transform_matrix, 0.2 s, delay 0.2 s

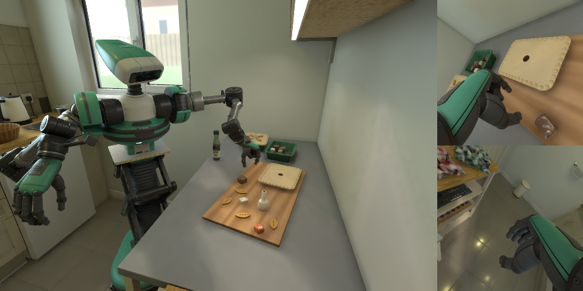R 520 -349 176, 0 -1 -100, 78 -63 0, 40, tips 15 19 124, 21 74 125, 4 74 126, -12 75 122, -27 77 109. L 434 390 85, -5 2 -100, -12 -99 -1, 30, tips 15 -16 124, 15 -78 126, 7 -44 74, -10 -41 66, -22 -40 59. Base. Camera 1139 -245 540, -78 51 -36, 55 84 0
right matrix: 0.630 0.776 0.001 0.520 0.776 -0.630 -0.007 -0.349 -0.004 0.005 -1.000 0.176; gripper: 0.040; thumb: 0.015 0.019 0.124; index: 0.021 0.074 0.125; middle: 0.004 0.074 0.126; ring: -0.012 0.075 0.122; little: -0.027 0.077 0.109
left matrix: 0.992 -0.115 -0.053 0.434 -0.114 -0.993 0.018 0.390 -0.055 -0.012 -0.998 0.085; gripper: 0.030; thumb: 0.015 -0.016 0.124; index: 0.015 -0.078 0.126; middle: 0.007 -0.044 0.074; ring: -0.010 -0.041 0.066; little: -0.022 -0.040 0.059
base: 0.000 0.000 0.000

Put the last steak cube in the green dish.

right matrix: 0.630 0.776 0.001 0.520 0.776 -0.630 -0.005 -0.349 -0.003 0.005 -1.000 0.177; index: 0.021 0.074 0.126; ring: -0.012 0.075 0.121; little: -0.028 0.077 0.109
left matrix: 0.999 0.053 -0.010 0.451 0.053 -0.999 -0.003 0.334 -0.010 0.003 -1.000 0.084; index: 0.016 -0.078 0.125
